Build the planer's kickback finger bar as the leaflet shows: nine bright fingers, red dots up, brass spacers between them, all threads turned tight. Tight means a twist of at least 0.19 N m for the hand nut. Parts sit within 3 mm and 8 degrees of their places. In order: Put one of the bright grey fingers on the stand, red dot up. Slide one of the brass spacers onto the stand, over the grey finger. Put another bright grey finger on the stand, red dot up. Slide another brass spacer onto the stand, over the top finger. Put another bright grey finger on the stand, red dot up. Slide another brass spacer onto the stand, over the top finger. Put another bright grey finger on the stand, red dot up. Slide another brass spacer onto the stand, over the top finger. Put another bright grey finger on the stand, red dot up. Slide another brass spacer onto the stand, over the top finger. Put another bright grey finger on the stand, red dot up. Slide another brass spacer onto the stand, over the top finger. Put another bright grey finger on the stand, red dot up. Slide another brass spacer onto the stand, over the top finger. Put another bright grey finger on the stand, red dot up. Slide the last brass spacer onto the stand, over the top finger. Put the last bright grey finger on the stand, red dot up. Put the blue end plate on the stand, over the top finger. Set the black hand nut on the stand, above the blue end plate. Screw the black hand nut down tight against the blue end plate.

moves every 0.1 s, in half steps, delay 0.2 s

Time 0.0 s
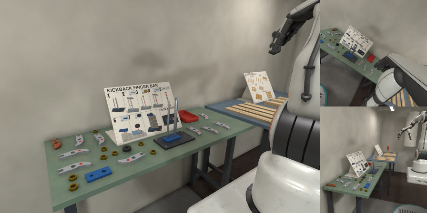C517 R623494408500600499445501583136t521485675i530648677m506649678r482650673l460647646e568441315

hold
Ri499500500m500497500
Ri497500500m500473498r500485502l500497502
Ri494500500m501438479r501441491l502469509
Ri493500499m502426446r502418458l509424494
Rm503449441r503434425l510416453
Rm502481461r502473443l505453435
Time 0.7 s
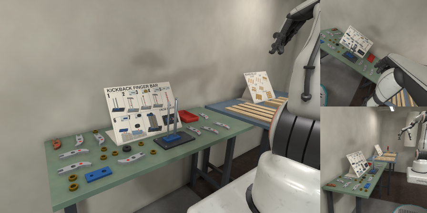C517 R623494408500600499445501583124t521485675i526649677m506613672r482622673l461636651e568441315

Rr501495475l502490452
R498500499m500499491l500501485
Ri500501500r501500493l501500494
R486500504t500506501i500496500
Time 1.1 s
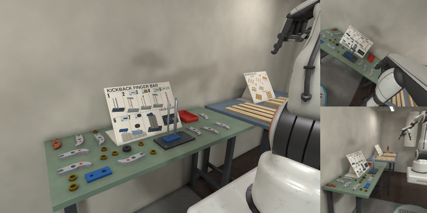C517 R623494408500600500445501583097t521484675i522643678m509562612r485557601l469555591e568441315

R465500512t500511501i500490500
R436500524t500513501i500488500
R410502532499500502500t500513500i500489500
R391506539t500513500i500488500
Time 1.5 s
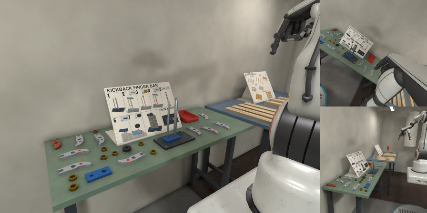C517 R619494409500600499445501583087t522491676i522637678m509562606r486557594l470555585e567442314

R382512542499500504500t500512500i500489500
R382516542498500506500t500512500i500489500
R381524544498500506500t500511500i500488493
R379530544498498508500t500509497i500488487
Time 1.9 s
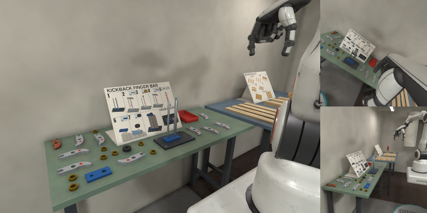C517 R597496417499600497445502583062t522508677i522621678m509562606r486557594l470555585e565442308

R384536541499498510500t500509492i502489480
R389544540499500510500t500510484i501494488
R389550540496500511500i500497493
R391556541494500513500t500504490i500498498
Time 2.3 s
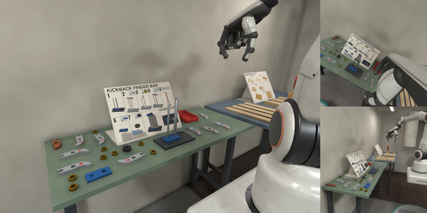C517 R572502426496600493444504583039t522522673i523603663m509562606r486557594l470555585e569442307

R395560540494500513500t501503496i500501500
R398568539493500515500t501506497i501496498m500500498r499501498l500501498
R403572536493502515500t501501497i500499500m500500499r499501500l500501500
R408574534493502515500t500501498i500498499r500501500
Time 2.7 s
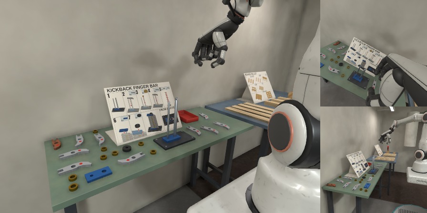C517 R547514434489598486443505582029t522530658i523600657m509562606r486557594l470555585e572441316

R415570532493500515500t501506497i501495498m500500497r500500497l500500498
R433554525496500513500t500500501i500499500m500500501r500499500l500499500
R452540519497502510500t501504499i500498500m500500499r500500498l500500499
R476522509t500497500i499504501m500500502r500500502l501500502
